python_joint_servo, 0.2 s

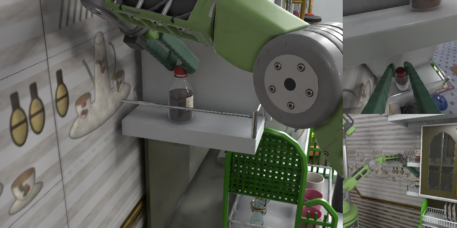R joints -64 46 42 -52 78 78, 634 596 146, 80 -13 -59, -16 -99 0, 30. Torso joints 221. Camera -291 288 432, 87 31 -39, 33 -94 -1
arm.servo_j([-1.118, 0.802, 0.727, -0.915, 1.359, 1.361])
arm.gripper.move(0.030)
torso.move(0.221)

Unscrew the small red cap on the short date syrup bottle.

arm.servo_j([-1.106, 0.773, 0.817, -0.906, 1.289, 1.354])
arm.gripper.move(0.019)
